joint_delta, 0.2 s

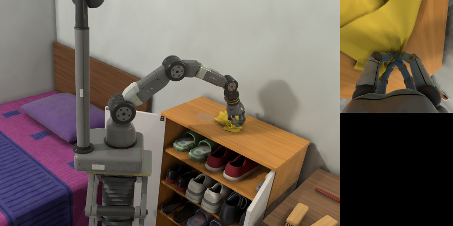R joints 77 43 70 1 44 44, 154 -549 498, 10 -38 -92, -53 -80 28, 2, tips 0 -13 123, 7 0 122, 0 2 119, -7 0 121. Torso joints 236. Camera -1380 -77 1279, 90 -8 -44, -5 -99 9

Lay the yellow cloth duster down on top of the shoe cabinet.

R532538441491507507498t500526481i468500471m500474476r530500473
